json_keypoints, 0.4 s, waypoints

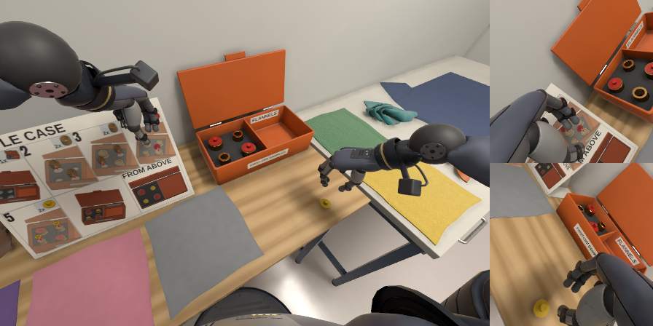R 378 -291 951, 0 0 -100, 64 77 0, 26, tips 16 26 124, 24 67 125, 6 67 125, -10 40 66, -21 39 60. L 480 158 1101, 1 0 -100, -99 10 -1, 26, tips 15 -26 124, 24 -67 126, 6 -67 126, -10 -40 66, -22 -39 59. Base. Head -8 50. Camera 126 -11 1385, 64 -9 -77, -14 -99 0
{"right": {"points": [378.0, -290.6, 1071.2, 363.4, -308.4, 951.2, 393.1, -272.9, 951.3], "thumb": [15.6, 26.0, 124.0], "index": [23.7, 67.1, 125.0], "middle": [6.2, 67.5, 124.8], "ring": [-9.7, 40.2, 65.7], "little": [-20.9, 39.5, 59.7]}, "left": {"points": [478.7, 158.2, 1221.1, 456.7, 160.4, 1100.9, 502.5, 155.8, 1101.2], "thumb": [14.9, -26.1, 124.3], "index": [23.9, -67.3, 125.5], "middle": [6.5, -67.1, 125.7], "ring": [-9.8, -40.5, 66.1], "little": [-21.7, -39.3, 59.3]}, "base": [0.0, 0.0, 0.000], "head": [-0.139, 0.874]}

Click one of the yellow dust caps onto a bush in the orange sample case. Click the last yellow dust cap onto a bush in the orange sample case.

{"right": {"points": [376.1, -291.1, 1058.8, 361.7, -308.9, 938.7, 391.3, -273.5, 938.8], "thumb": [15.4, 25.2, 124.3], "index": [23.0, 67.3, 125.6], "middle": [6.1, 67.6, 124.7], "ring": [-9.8, 40.2, 65.5], "little": [-21.0, 39.5, 59.4]}, "left": {"points": [423.5, 309.4, 1232.5, 401.1, 311.1, 1112.5, 446.3, 308.5, 1112.6], "thumb": [15.1, -26.3, 124.7], "index": [24.2, -67.3, 125.8], "middle": [6.5, -66.9, 125.3], "ring": [-9.8, -39.8, 65.8], "little": [-21.4, -39.5, 59.0]}}
